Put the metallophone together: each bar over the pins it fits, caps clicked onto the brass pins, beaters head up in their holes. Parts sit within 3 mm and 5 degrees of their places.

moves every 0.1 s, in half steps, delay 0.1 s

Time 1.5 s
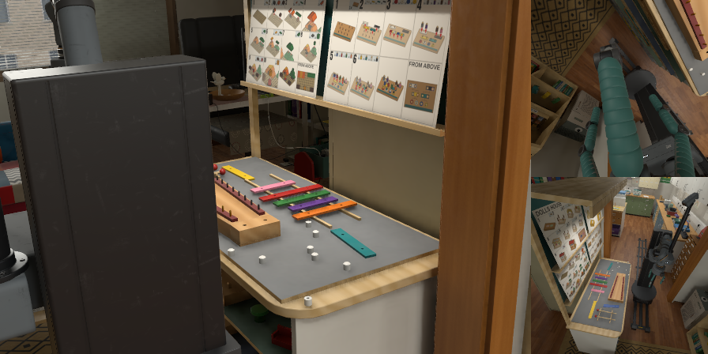C517 R391582589499600499587501549128e412491537

hold
B502500497
B506500490
B513500480
B519500470
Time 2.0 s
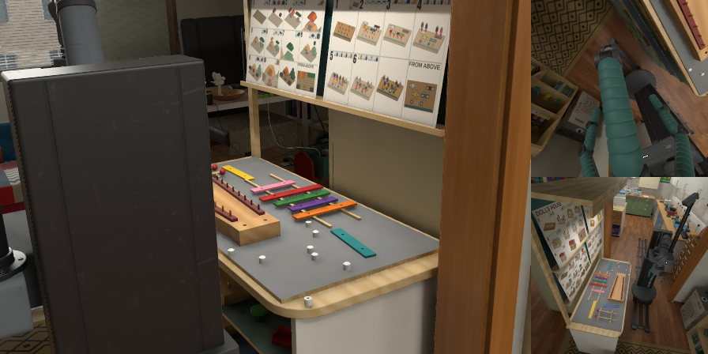C517 R393582591499600500588501547128e413491538

B526501461
B531502453
B537503445
B542506438
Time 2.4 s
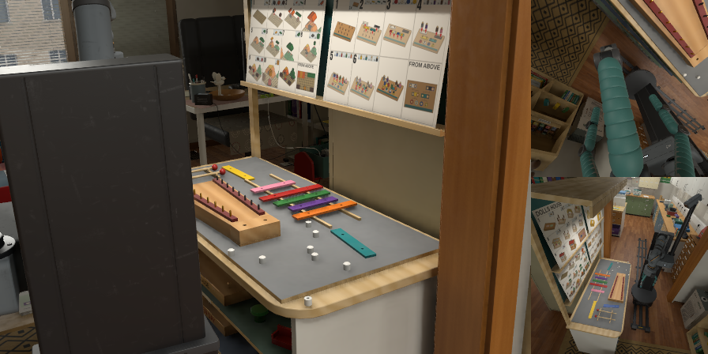C517 R407582609499600500594501533128e419491555

B546509432
B549511427
B551514424
B551518423
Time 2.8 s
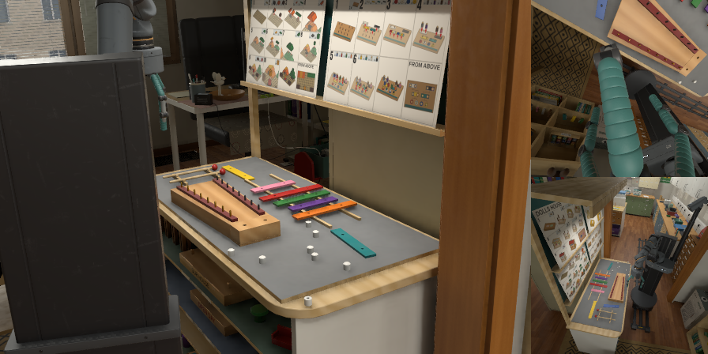C517 R428582631499600500599501511128e428491575

B551522421
B550525422
B547527423
B543528426
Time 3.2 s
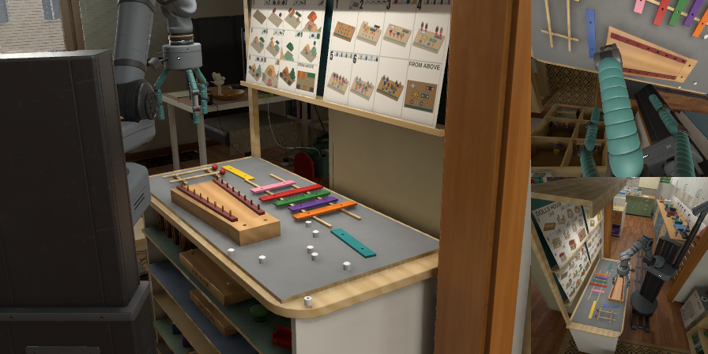C517 R450582647499600500599501487128e436491593

B539529430
B533528436
B528526442
B523524449
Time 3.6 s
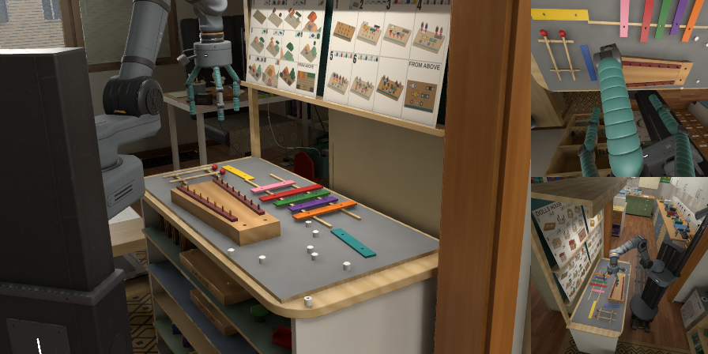C517 R467582654499600500595501468128e443491603

B519521457
B514517466
B509513475
B506507485
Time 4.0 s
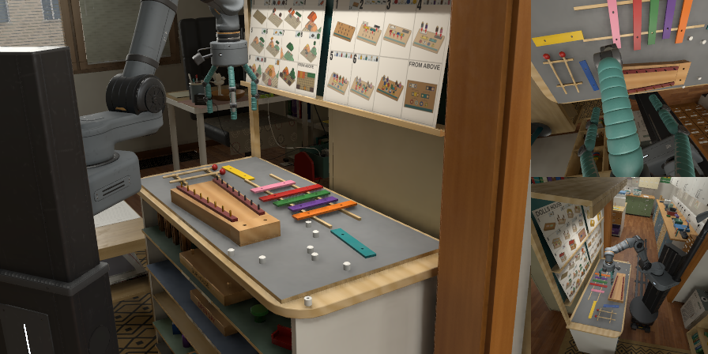C517 R476582654499600500590501457128e446491607

hold
hold
hold
hold
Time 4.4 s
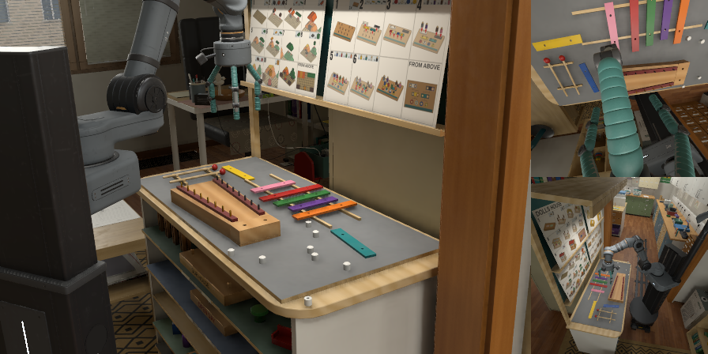C517 R477582654499600500590501456128e447491607

hold
hold
hold
R500502500500500500460
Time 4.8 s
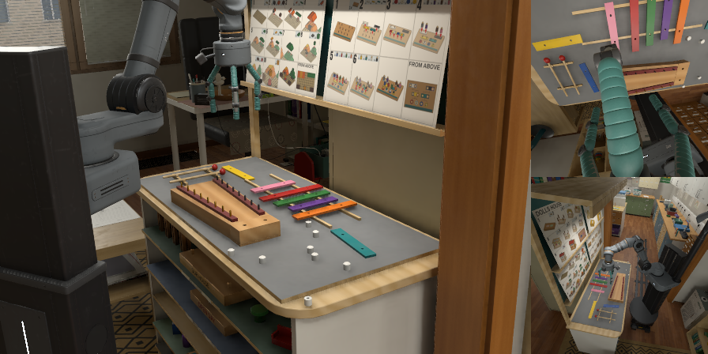C517 R477582654499600500590501456128e447491607

R508514503500506500460
R517530507500512500460
R523548511500516500460
R530564513500522500460
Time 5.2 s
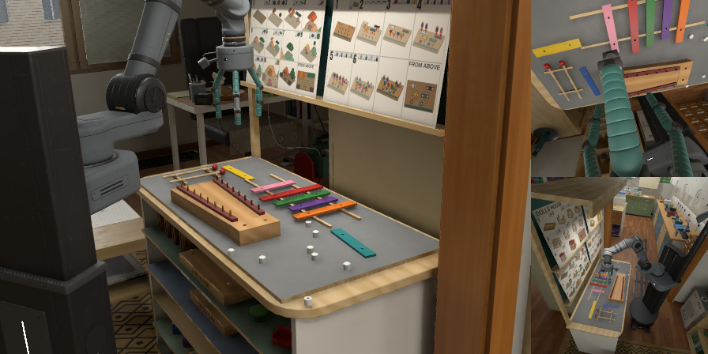C517 R479586655499600500587501451110e448492609

R537578515501528499460
R544590517501530499460
R546594518501532499464
R547594520501532499500
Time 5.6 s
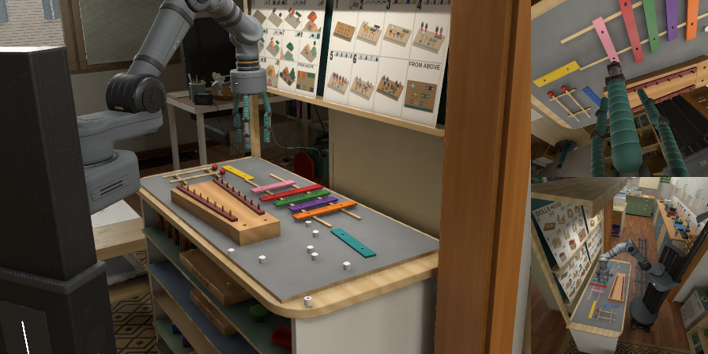C517 R489607659499600499572500431070e459504619

R546592518501532499500
R544590517503530497500
R539578513503524497500
R532560512501518499500
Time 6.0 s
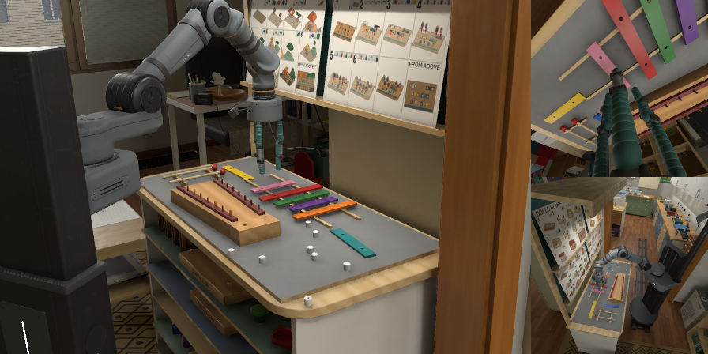C517 R498625662499600499557500418052e466515625

R522538510501512499500
R512522505503506497500
hold
hold
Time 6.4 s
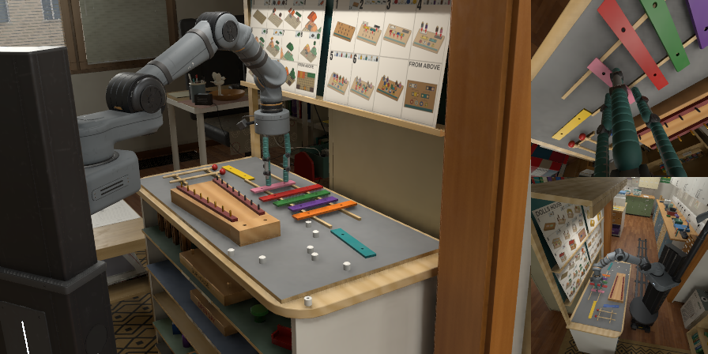C517 R502632664499600500550500414052e471524628

R500500503500500500500
hold
R500500500
hold
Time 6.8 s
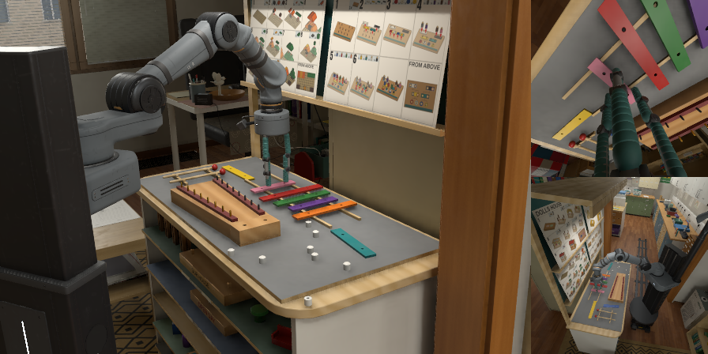C517 R502632664499600500550500414052e471524628

hold
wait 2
R500504500
R500508500
R500510500
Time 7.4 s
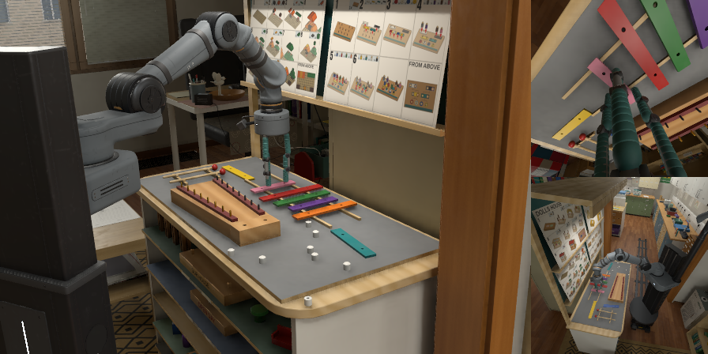C517 R502633664499600500550500414052e471524628

R500510500
R500510500
R500510500
R500510500
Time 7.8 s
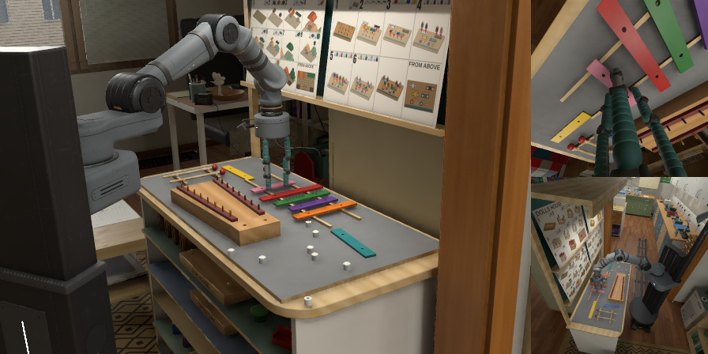C517 R502635664499600500550500414052e471525629

R500510500
hold
R500502500
hold
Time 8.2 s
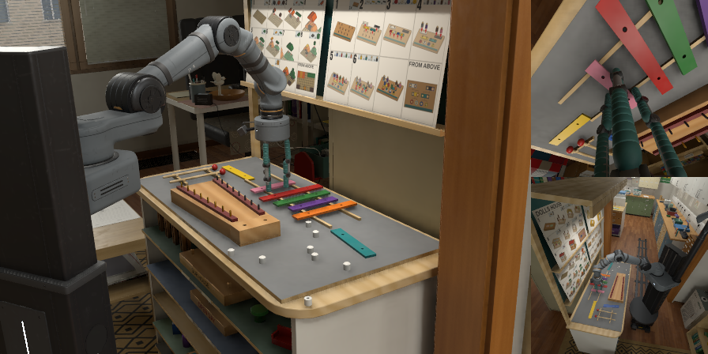C517 R502637664499600500550500414052e472527629

hold
R500500500500502500481
hold
hold
hold
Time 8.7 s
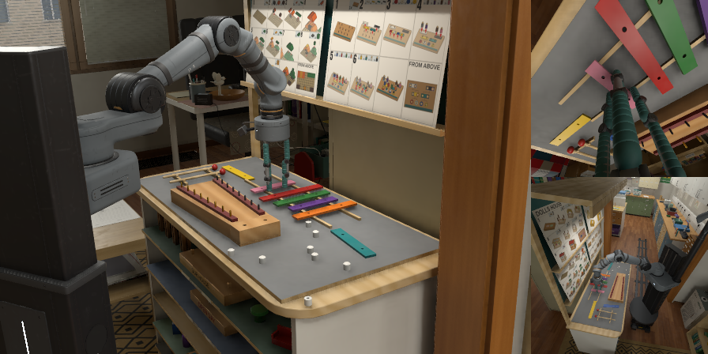C517 R502637664499600500550500413042e471527629

hold
hold
hold
hold
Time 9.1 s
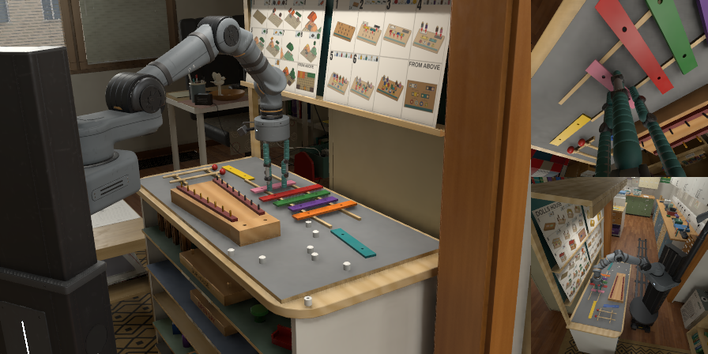C517 R502637664499600500550501413041e472527629

hold
R500500500500500500490
hold
hold
hold
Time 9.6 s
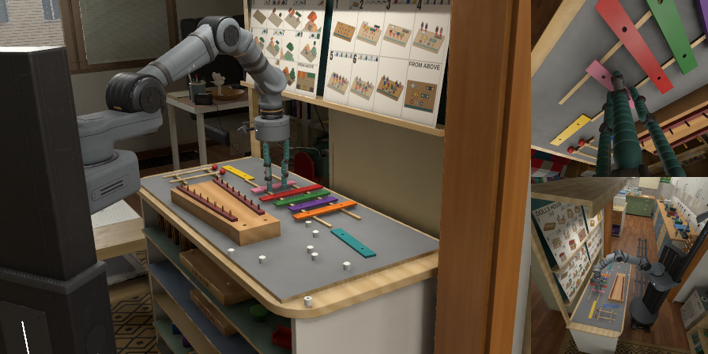C517 R502637664499600500550501413041e472527629

hold
R500488500
R500478497
R498474486
R496474471
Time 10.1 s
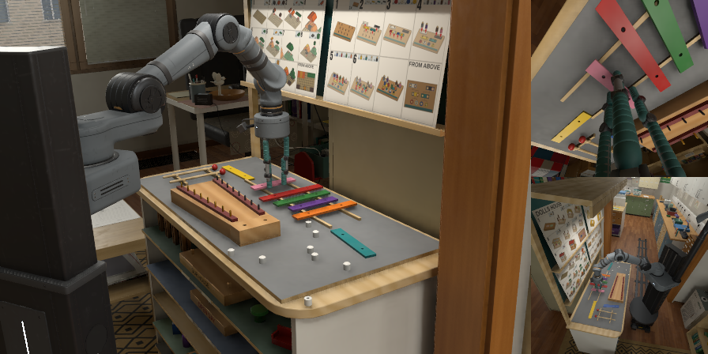C517 R502633663500600500550501413040e471523628

R490468444
R484464420
R479466408
R478470404
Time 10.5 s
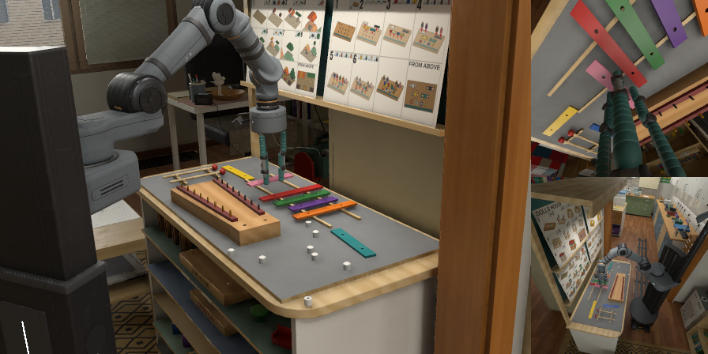C517 R499627650500600501550501413040e470513621

R477476405
R475480404
R474486402
R473490404
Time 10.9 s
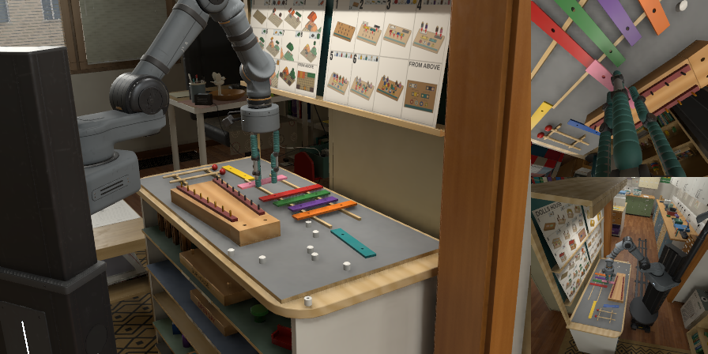C517 R494621626500600501550501413040e467499605

R473494404499502501500
R473498404
R473502404
R474502408
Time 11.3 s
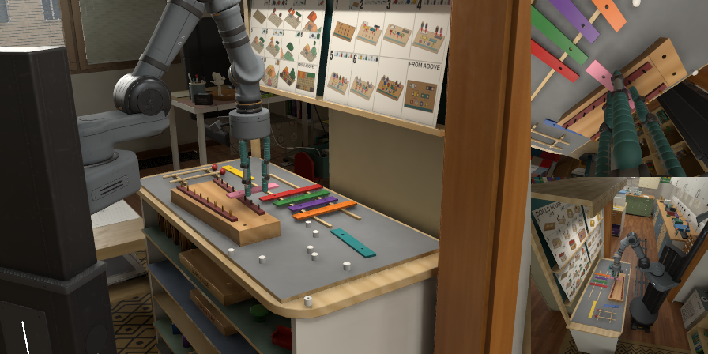C517 R488621607501600501549501413040e466494595

R480500430
R488500451
R491502463e495500488
R493502471499500501500e489502497
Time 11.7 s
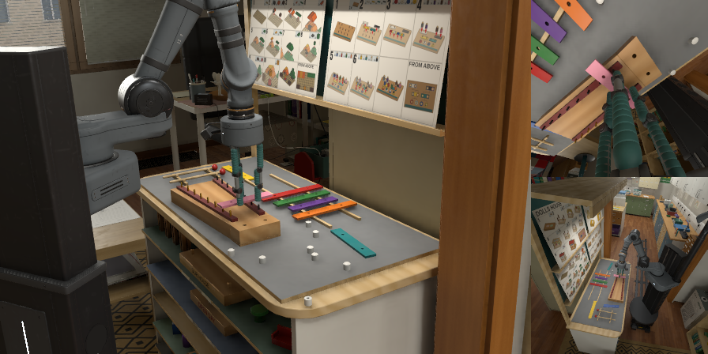C517 R485621592500600501549501413040e466491585

R493500480e489502497
R496500490e493502501
hold
hold
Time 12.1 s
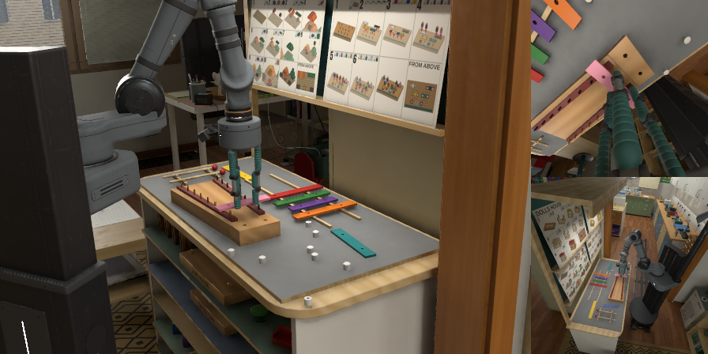C517 R484621589500600501549501413040e465492584

hold
hold
hold
hold
R504500499
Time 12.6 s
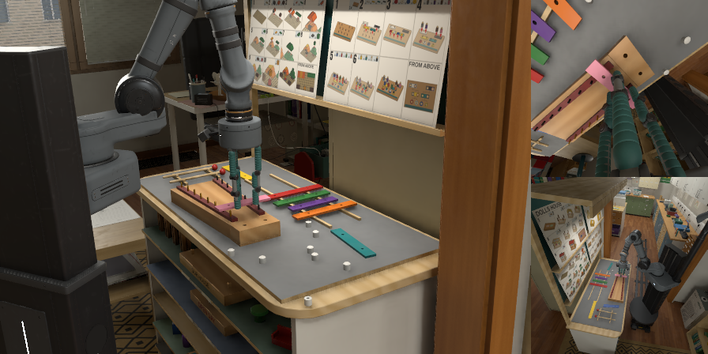C517 R484621589500600500549500413040e465492584

R506504500
R503508500
R500508500
R500508500e500508506
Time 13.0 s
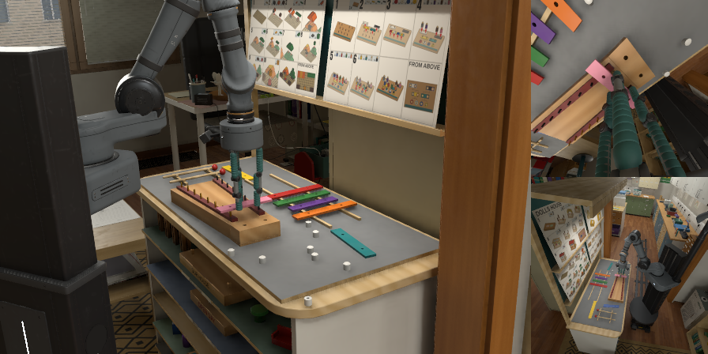C517 R484623589500600500549500413040e466493585

R500510500e500510506
R500510500500502500500e504510504
R500510500e504508504
R500508500e505510503
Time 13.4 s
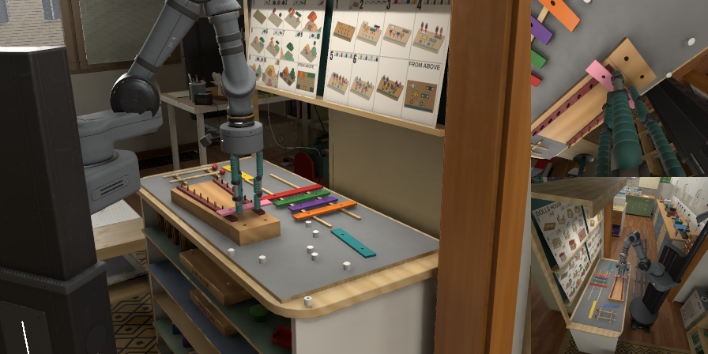C517 R484625589499600501548501412040e467495586

R500508500e503508503
R500508500e503508503
R500508500
hold
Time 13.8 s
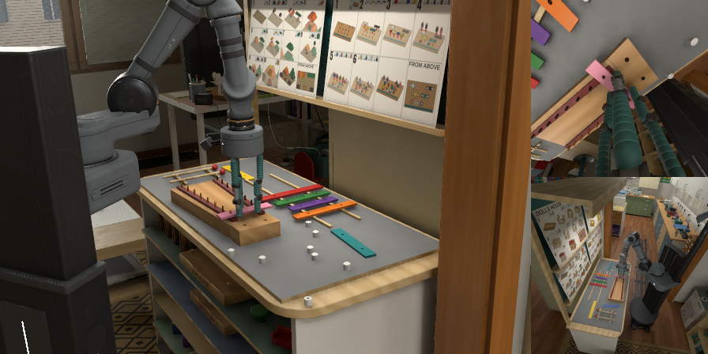C517 R484627589499600501548501412040e468496586

hold
hold
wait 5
R500500500500500500512
hold
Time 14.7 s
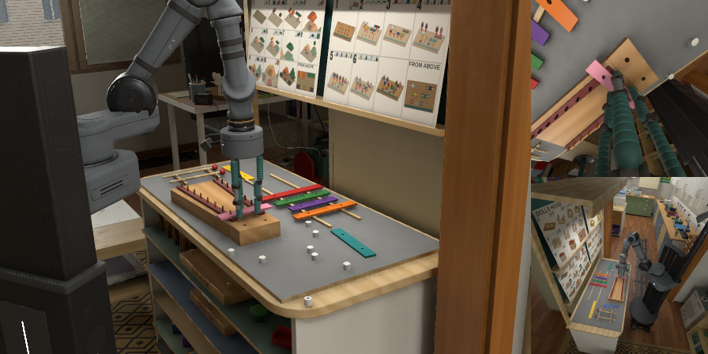C517 R484627589500600501548501412041e468497586

hold
hold
hold
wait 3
R500486500
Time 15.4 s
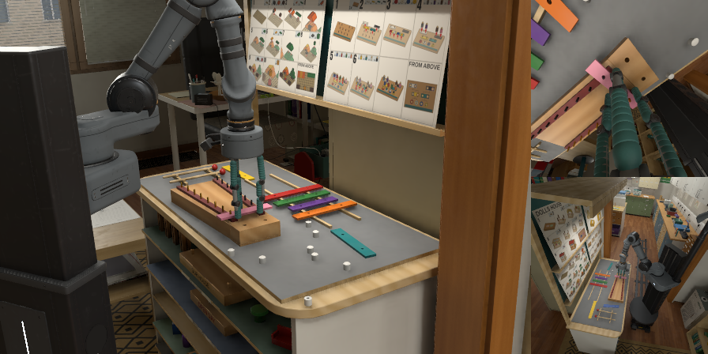C517 R484627589500600501548501412053e468497586

R503472500
R508474503e472486501
R521486508
R551498521
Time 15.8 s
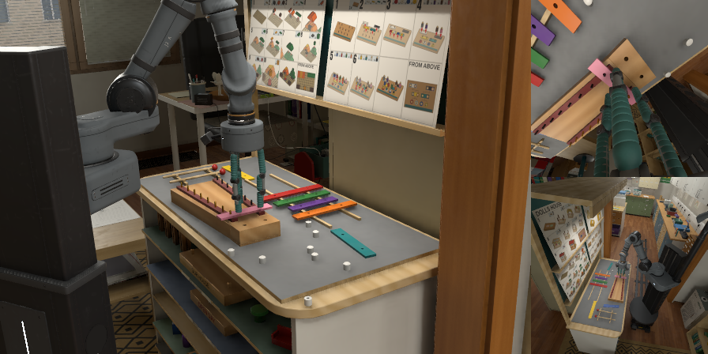C517 R486622589500600501548501412053e464494586

R582506531
R596510538
R597512539500498500500
R596516541
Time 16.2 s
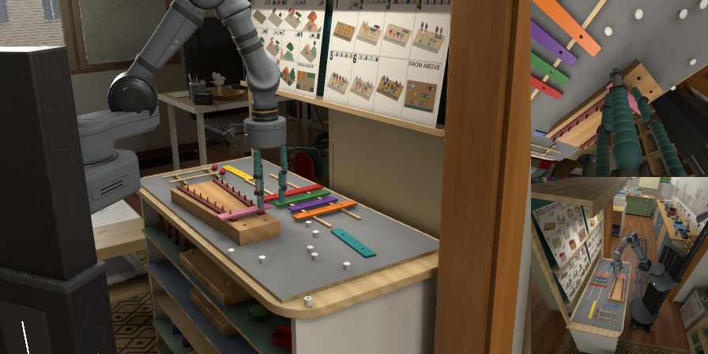C517 R501623595499600500548501412053e471499589

R598518541500500497500
R598520541
R593522540
R576524537
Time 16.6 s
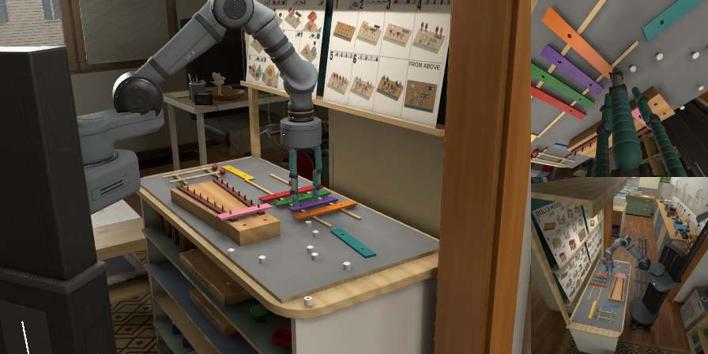C517 R522627605498600499549500413053e484511594

R558526531
R537520520
R521510511
hold
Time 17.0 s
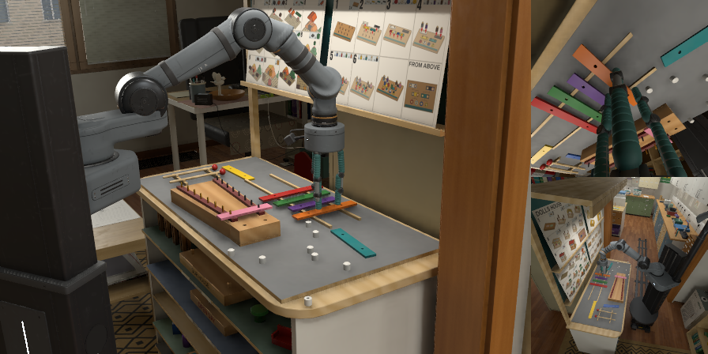C517 R535632611499600499549500413053e492522597

R501502501
hold
hold
hold
